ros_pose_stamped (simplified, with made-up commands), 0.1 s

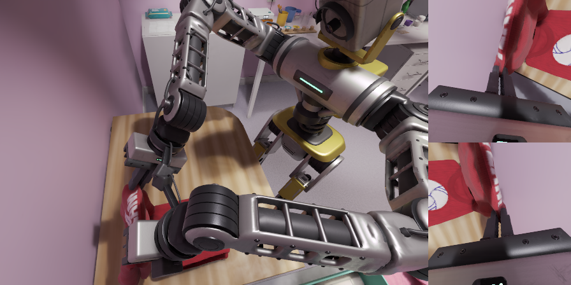R 612 -37 1047, 60 -8 -80, 75 -28 60, 7. L 660 96 1046, 52 -29 -80, -75 28 -59, 6. Base. Camera 605 215 1455, -39 -49 -78, -82 57 5
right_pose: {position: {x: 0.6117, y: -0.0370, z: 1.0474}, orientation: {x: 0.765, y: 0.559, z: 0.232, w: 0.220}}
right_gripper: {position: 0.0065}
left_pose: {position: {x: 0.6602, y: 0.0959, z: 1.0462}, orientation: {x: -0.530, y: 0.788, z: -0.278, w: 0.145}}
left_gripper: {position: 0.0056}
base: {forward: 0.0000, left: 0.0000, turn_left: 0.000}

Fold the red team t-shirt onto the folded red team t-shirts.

right_pose: {position: {x: 0.5959, y: -0.0315, z: 1.0442}, orientation: {x: 0.762, y: 0.558, z: 0.237, w: 0.228}}
right_gripper: {position: 0.0049}
left_pose: {position: {x: 0.6443, y: 0.1024, z: 1.0431}, orientation: {x: -0.527, y: 0.784, z: -0.289, w: 0.152}}
left_gripper: {position: 0.0049}
base: {forward: -0.0001, left: 0.0000, turn_left: 0.000}
